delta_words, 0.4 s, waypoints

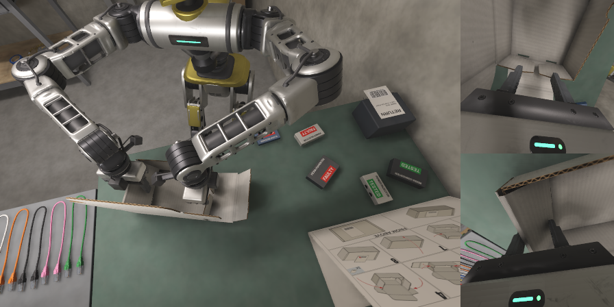R -327 588 156, -2 98 -20, 99 0 -11, 45. L -111 554 139, 0 100 -1, 12 1 99, 58. Base. Camera 641, -7 91 40, 100 8 0

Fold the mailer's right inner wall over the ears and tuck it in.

R left 12 down 25 near 10 tipnear 13 tipleft 2 close 15 L left 1 down 6 tipaway 0 close 4
